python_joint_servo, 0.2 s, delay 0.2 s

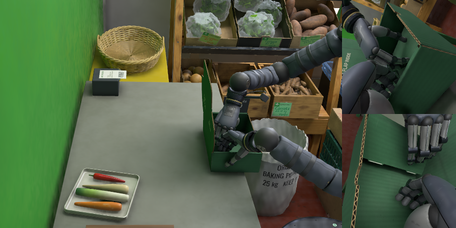R joints 42 22 -48 92 54 -70 -14, 541 -29 18, 0 -1 -100, 49 87 -1, 52, tips 15 13 125, 21 81 125, 4 80 125, -13 81 122, -27 83 109. L joints 29 26 -25 96 67 -69 -77, 572 108 51, 50 -14 -86, 9 99 -11, 47, tips 16 -18 125, 21 -84 125, 4 -76 125, -12 -73 122, -28 -76 109. Torso joints 717. Base. Camera 895 1300 954, -9 -85 -52, -100 7 5
right.servo_j([0.735, 0.389, -0.846, 1.609, 0.939, -1.219, -0.245])
right.gripper.move(0.052)
right.move_thumb(0.015, 0.013, 0.125)
right.move_index(0.021, 0.081, 0.125)
right.move_middle(0.004, 0.080, 0.125)
right.move_ring(-0.013, 0.081, 0.122)
right.move_little(-0.027, 0.083, 0.109)
left.servo_j([0.511, 0.455, -0.438, 1.679, 1.171, -1.204, -1.340])
left.gripper.move(0.047)
left.move_thumb(0.016, -0.018, 0.125)
left.move_index(0.021, -0.084, 0.125)
left.move_middle(0.004, -0.076, 0.125)
left.move_ring(-0.012, -0.073, 0.122)
left.move_little(-0.028, -0.076, 0.109)
torso.move(0.717)
base.move(0.000, 0.000, 0.000)

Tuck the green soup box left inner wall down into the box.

right.servo_j([0.738, 0.380, -0.861, 1.580, 0.934, -1.232, -0.251])
right.gripper.move(0.054)
right.move_index(0.022, 0.080, 0.126)
right.move_middle(0.004, 0.082, 0.126)
right.move_little(-0.028, 0.083, 0.110)
left.servo_j([0.514, 0.459, -0.457, 1.682, 1.108, -1.203, -1.302])
left.gripper.move(0.041)
left.move_thumb(0.015, -0.025, 0.125)
left.move_middle(0.004, -0.077, 0.125)
left.move_ring(-0.012, -0.063, 0.122)
left.move_little(-0.028, -0.069, 0.109)
